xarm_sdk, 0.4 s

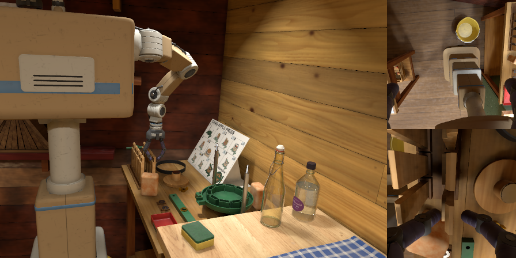R 327 -385 948, 0 1 -100, 3 -100 -1, 24, tips 0 -21 146, 0 20 147. L 391 123 1493, 0 0 -100, 0 -100 0, 126, tips 0 75 146, 0 -74 147. Base. Camera -1060 -61 1476, 91 -34 -25, -33 -94 6
right.set_servo_cartesian([327.0, -385.2, 948.1, -179.3, 0.0, 1.5])
right.set_gripper_position(160)
right.move_thumb(0.0, -20.8, 146.3)
right.move_index(0.0, 19.6, 146.8)
left.set_servo_cartesian([390.8, 122.8, 1493.5, -179.9, 0.1, 0.0])
left.set_gripper_position(850)
left.move_thumb(0.0, 74.6, 146.0)
left.move_index(0.0, -74.1, 146.5)
base.move(0.0, 0.0, 0.0)

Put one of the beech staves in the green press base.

right.set_servo_cartesian([327.0, -385.3, 948.2, -179.3, -0.1, 1.5])
right.set_gripper_position(69)
right.move_thumb(0.0, -13.3, 146.3)
right.move_index(0.0, 12.7, 146.9)
left.set_servo_cartesian([390.7, 122.5, 1493.5, -180.0, 0.0, 0.0])
base.move(0.0, -0.1, 0.0)
